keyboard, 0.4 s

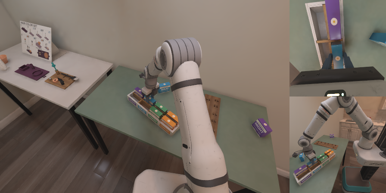R 35 693 609, -1 100 1, 72 0 70, 34. Base. Camera 1588, 0 74 67, 100 0 0

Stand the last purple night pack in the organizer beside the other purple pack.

> d26 r53 s8 e2 z11
